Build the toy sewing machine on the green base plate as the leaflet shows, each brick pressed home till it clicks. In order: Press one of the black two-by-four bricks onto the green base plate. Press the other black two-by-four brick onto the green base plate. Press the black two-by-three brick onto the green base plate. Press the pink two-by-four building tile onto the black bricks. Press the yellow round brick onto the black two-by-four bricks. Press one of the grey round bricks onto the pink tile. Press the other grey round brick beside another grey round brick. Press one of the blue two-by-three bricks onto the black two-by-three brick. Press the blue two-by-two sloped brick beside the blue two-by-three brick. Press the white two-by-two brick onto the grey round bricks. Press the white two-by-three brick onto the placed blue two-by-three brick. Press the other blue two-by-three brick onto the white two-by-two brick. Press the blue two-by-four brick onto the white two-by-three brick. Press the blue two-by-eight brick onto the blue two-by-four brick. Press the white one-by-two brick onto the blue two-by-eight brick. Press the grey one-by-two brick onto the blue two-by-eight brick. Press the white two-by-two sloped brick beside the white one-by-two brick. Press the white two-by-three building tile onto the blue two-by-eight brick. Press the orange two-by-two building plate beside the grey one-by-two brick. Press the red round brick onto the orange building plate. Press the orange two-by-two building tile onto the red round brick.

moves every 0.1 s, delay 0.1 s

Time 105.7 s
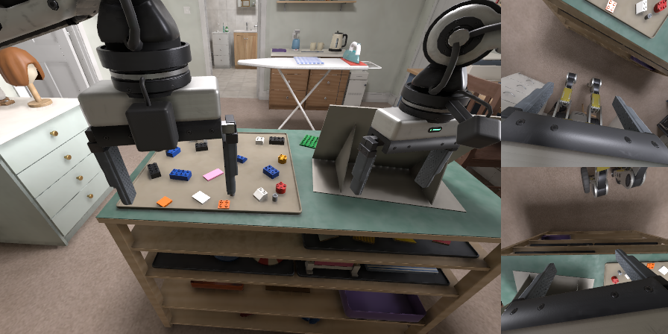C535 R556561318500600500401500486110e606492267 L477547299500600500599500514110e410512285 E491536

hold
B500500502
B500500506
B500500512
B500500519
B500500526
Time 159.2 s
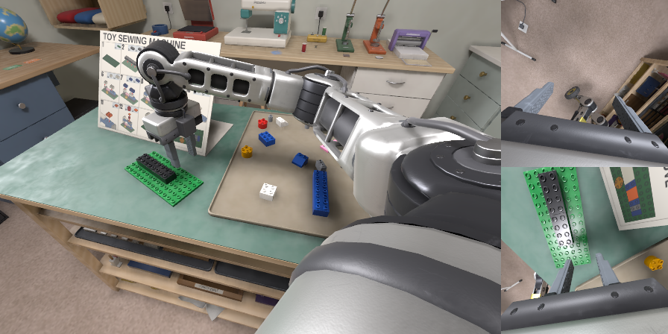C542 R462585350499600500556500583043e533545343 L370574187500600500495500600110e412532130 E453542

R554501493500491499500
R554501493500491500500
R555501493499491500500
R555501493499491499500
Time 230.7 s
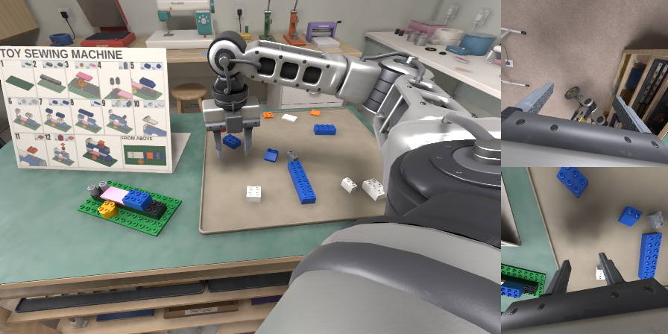C542 R491582352499600500599501515053e560538340 L370573187500600500495500600110e412532130 E453542

R532504524500520500500
R532505524500519500500
R531506523500519500500
R528509521500519500500
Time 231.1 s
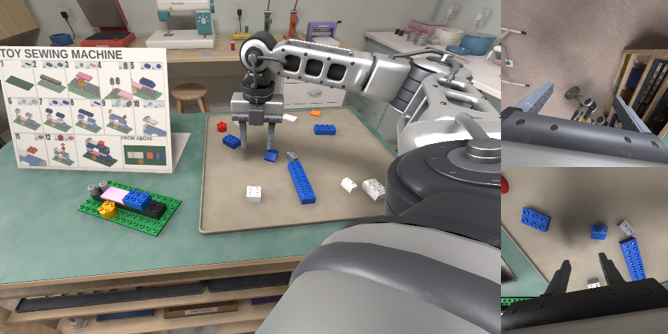C542 R504584362500600500599500486053e570536335 L370573187500600500495500600110e412532130 E453542

R525511518500519500500
R516513512500515500500
R508513506500510499500
R503510502
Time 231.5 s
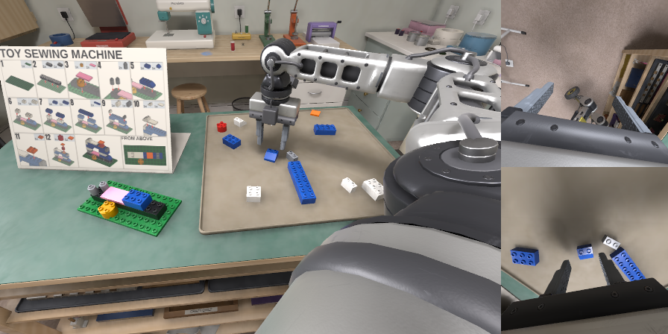C542 R513589369499600499593500462053e575535332 L370573187500600500495500600110e412532130 E453542

R501505500501501500500
R500502500
hold
hold
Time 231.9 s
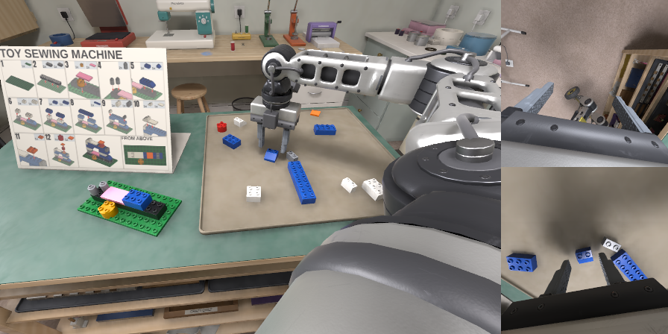C542 R514591369500600500592500460053e576535332 L370573187500600500495500600110e412532130 E453542

hold
R500505500
R500511499
R500514499
R500513499
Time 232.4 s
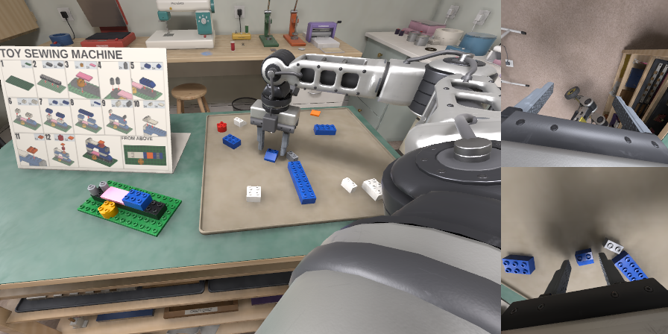C542 R514594369500600500592500460053e575535332 L370573187500600500495500600110e412532130 E453542

R500509500
R500505500
hold
hold
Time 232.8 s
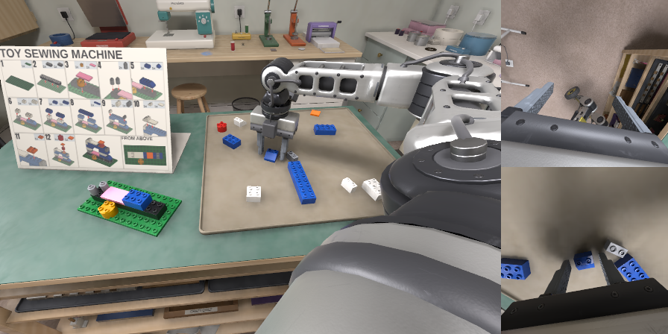C542 R514598369500600500592500460053e575536332 L370573187500600500495500600110e412532130 E453542

R500500500500501500460
R500500500500501500460
R500500500500500500460
R500500500500500500490
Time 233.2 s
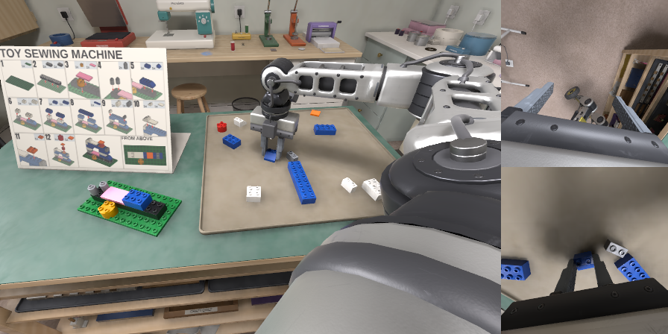C542 R514598369500600500592500460031e575536332 L370573187500600500495500600110e412532130 E453542

R500500500500500500490
R500500500500500500490
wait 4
R500492500
R499484499500498500500
R495478497500492500500
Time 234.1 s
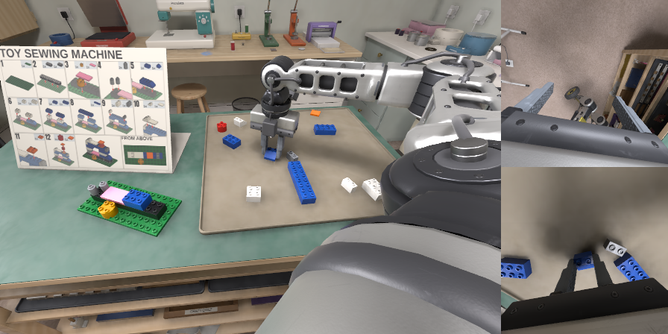C542 R513595369500600500592500460031e575536332 L370573187500600500495500600110e412532130 E453542

R490475493500485500500e495495504
R482476487499481500500
R477480483500480500500
R473486481500480500500
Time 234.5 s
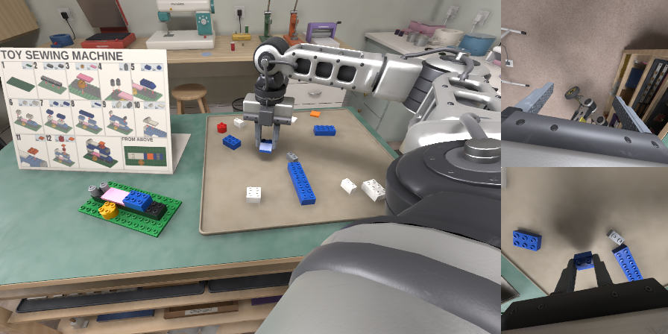C542 R508586365500600500598500481031e574535333 L370574187500600500495500600110e412532130 E453542

R471489480500481500500
R471492479500481500500
R471494479500481500500
R470495479499480500500
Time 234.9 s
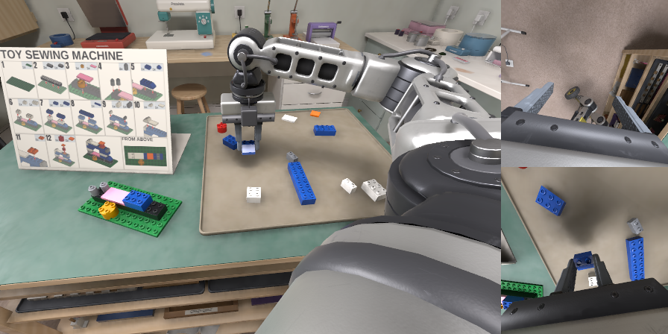C542 R496582356500600500599500510031e566537337 L370574187500600500495500600110e412532130 E453542

R470496479499480500500
R470496478500481500500
R470497478500481500500
R470498479500481500500
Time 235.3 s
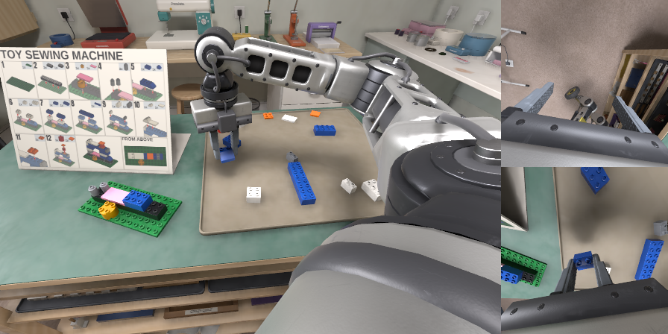C542 R483580347500600500592500538031e555539341 L370574187500600500495500600110e412532130 E453542

R470498479500481500500e470501505
R470498478500481501500e470499504
R470499478500480501500
R470500479500480500500
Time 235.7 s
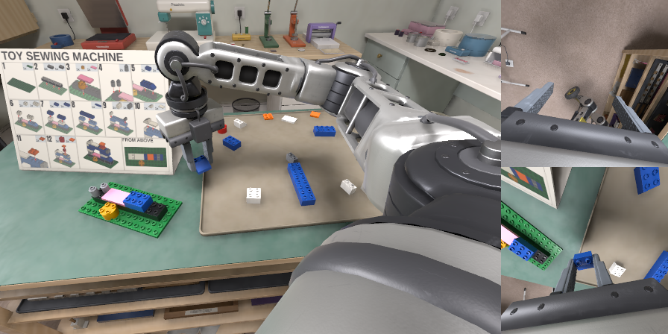C542 R470579338500600500578500563031e542540344 L370574187500600500495500600110e412531130 E453542

R470500479500481500500
R470501478500481500500
R470502478500481501500e468496497
R472504480500481501500e472491497
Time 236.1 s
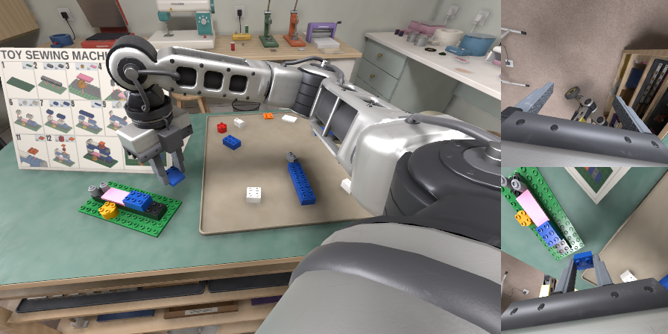C542 R457580329500600500556500583031e527541344 L370574187500600500495500600110e412532130 E453542

R476506483500481500500e475494496
R483509488500485500500
R490511493500490501500
R496512497
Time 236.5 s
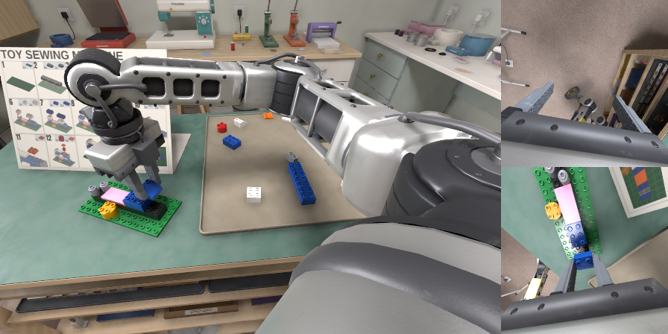C542 R448583323500600500535500594031e517539342 L370574187500600500495500600110e412532130 E453542

R499509499
R500506500
hold
R500501500500500499500
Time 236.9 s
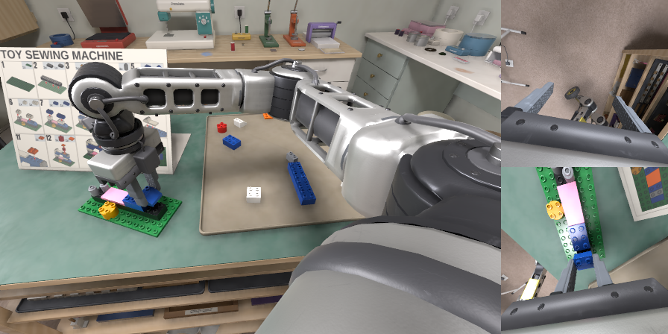C542 R447586322499600500532500595031e516541342 L370574187500600500495500600110e412532130 E453542

hold
R500500500
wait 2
R500503500
R500506500
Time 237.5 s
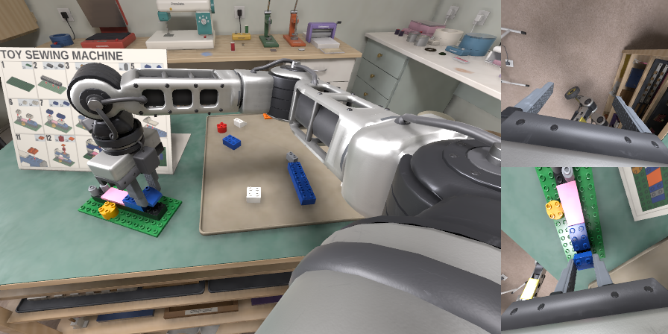C542 R447586322500600500532500595031e516541342 L370574187500600500495500600110e412532130 E453542

R500509499
R500510500
R499510500
R499508500
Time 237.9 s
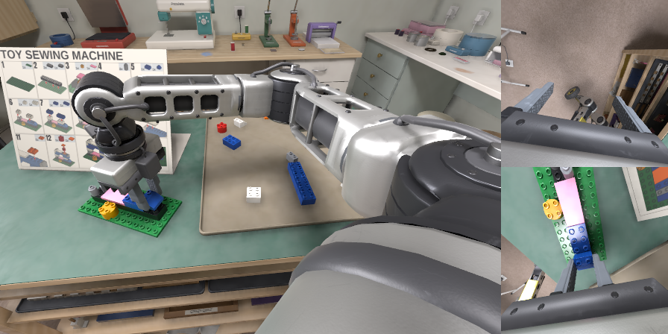C542 R447589322500600500532500595031e516542341 L370574187500600500495500600110e412532130 E453542

R499505500
R500504500
R500505500
R500506500
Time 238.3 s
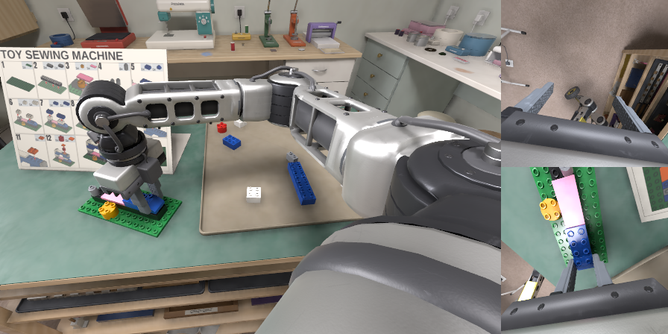C542 R447592322500600500532500595031e516543341 L370574187500600500495500600110e412532130 E453542

R500506500
R500508500
R500510500
R500510500
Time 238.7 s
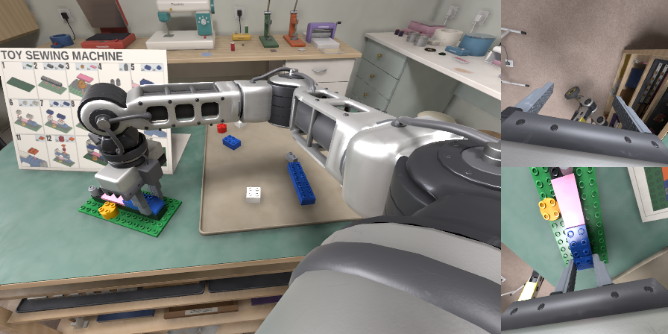C542 R447593322500600500533500595031e516544341 L369574187500600500495500600110e412532131 E453542

R500510500
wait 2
R500505500
R500501500500500500514
R500501500500500500512
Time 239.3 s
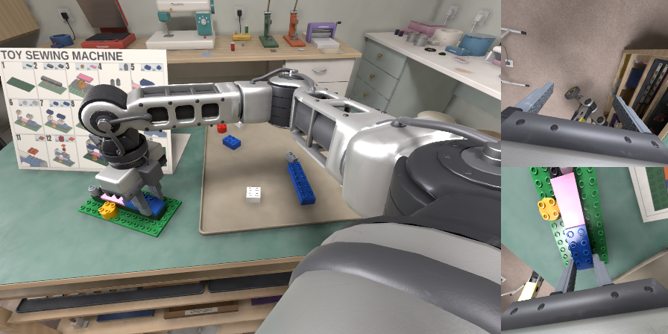C542 R447593322500600500533500595031e516544341 L370574187500600500495500600110e412532130 E453542

hold
hold
R500497500
R501487500
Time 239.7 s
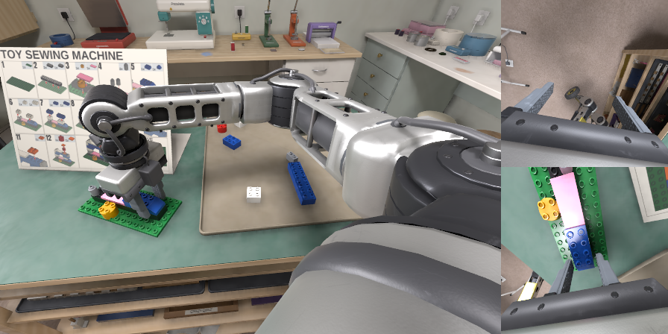C542 R447593322500600500533500595043e516544341 L370573187500600500495500600110e412532130 E453542

R504476501
R517471504500499500500
R531472507500497500500
R543482510500495500500
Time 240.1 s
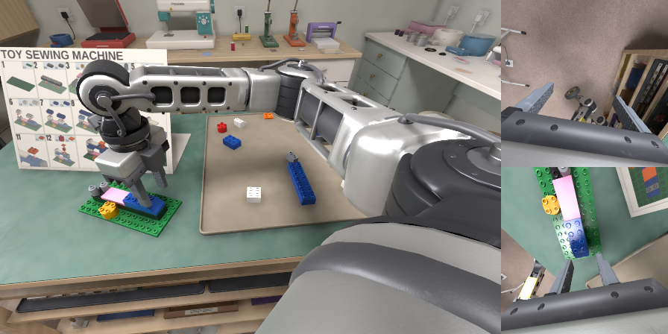C542 R452584323500600500531500595043e519540342 L370574187500600500495500600110e412532130 E453542

R549494511499493500500
R552501511499492499500
R552504511500492499510
R552506511500492500500
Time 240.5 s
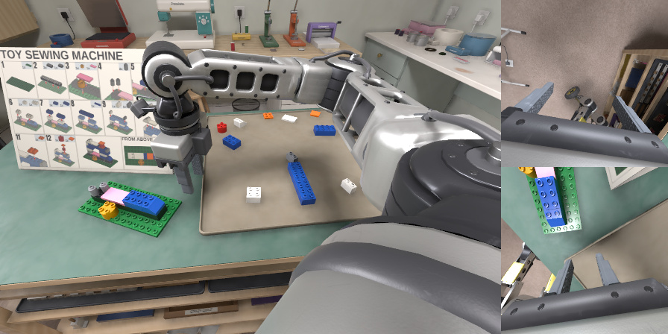C542 R473581327500600500521500598043e539538344 L370574187500600500495500600110e412532130 E453542

R551509511500492500500
R549513510500492499500
R544516509500492499500
R531518507500494499500
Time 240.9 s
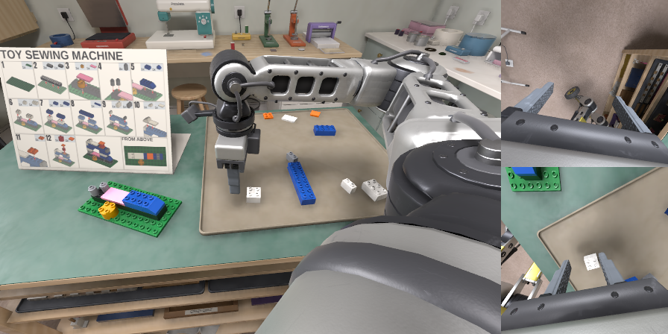C542 R494585332500600500510500600053e563537338 L370574187500600500495500600110e412532130 E453542

R517518504500496500500
R506513501
R502507500
hold
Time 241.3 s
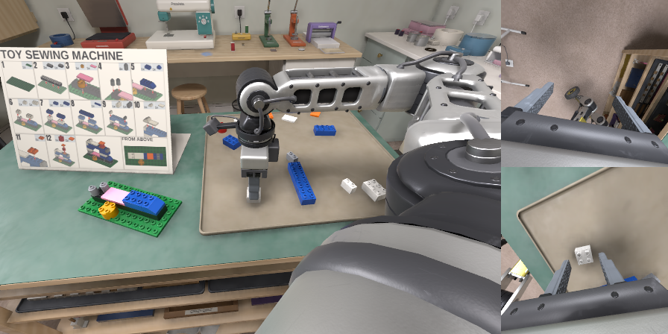C542 R501591333500600500505500600053e573535333 L370574187500600500495500600110e412532130 E453542

hold
hold
R499505500
R499511500
R500515500
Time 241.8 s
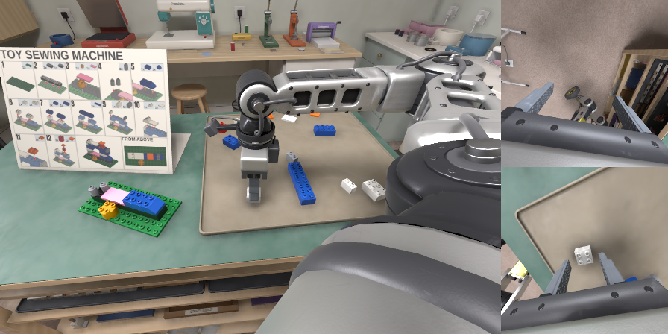C542 R501593333500600500505500600053e573536333 L370574187500600500495500600110e412532130 E453542

R500514501
R500509500
R500504500
hold
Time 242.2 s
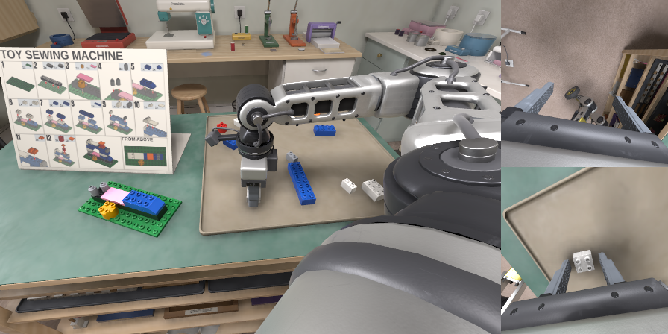C542 R500598333500600500505500600053e572537334 L370574187500600500495500600110e412532130 E453542

hold
R500500500500500500460
R500500500500500500460
R500500500500500500460
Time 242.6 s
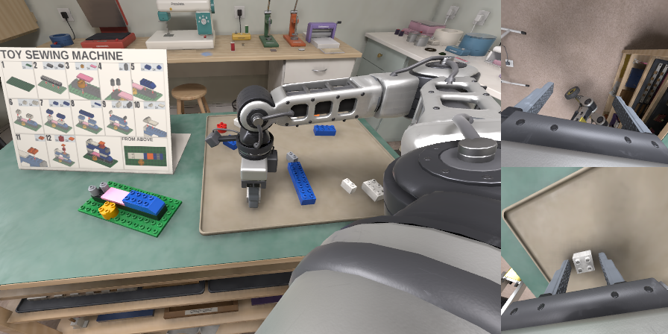C542 R501598333500600500505500600047e572537334 L370574187500600500495500600110e412532130 E453542

R500500500500500500490
R500500500500500500490
R500500500500500500490
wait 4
R498486499
R494472499
